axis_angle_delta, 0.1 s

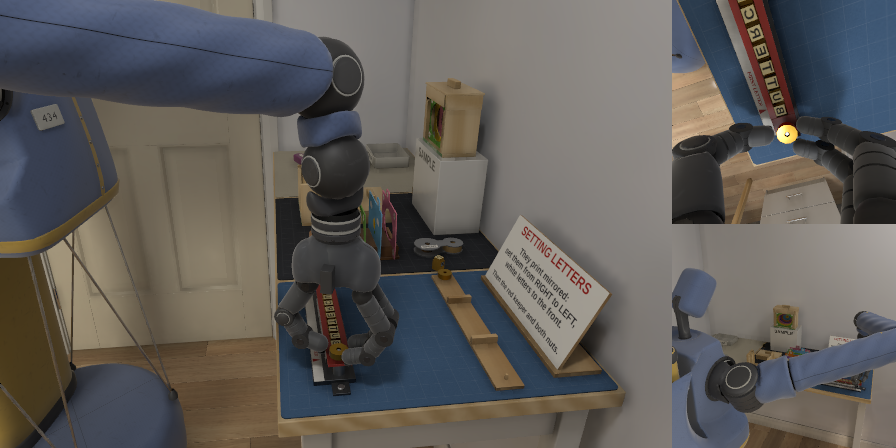R 755 -460 41, 0 0 -100, 99 -17 0, 23, tips 0 -23 158, 15 24 160, -15 22 160. Base. Camera 793 -1012 481, -6 91 -41, 100 7 0

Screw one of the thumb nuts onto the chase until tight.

position: 0.0 -0.2 0.0; rotation: -0.02 0.00 1.00 24.0; gripper: 2.3; thumb: 0.0 0.0 0.0; index: 0.0 -0.1 0.0; middle: 0.0 0.0 0.0
base: 0.0 0.0 0.0
